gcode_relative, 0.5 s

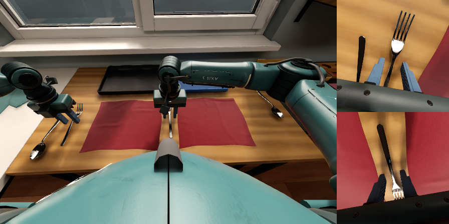R 417 -5 19, 0 0 -100, -4 100 0, 31. L 388 388 21, 0 -1 -100, 7 -100 1, 36. Base. Head 0 52. Camera 105 0 432, 62 0 -78, 0 -100 0

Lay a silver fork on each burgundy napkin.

T1 G91 G1 X0.1 Y0.0 Z-4.6
T2 G91 G1 X0.1 Y0.1 Z-4.3
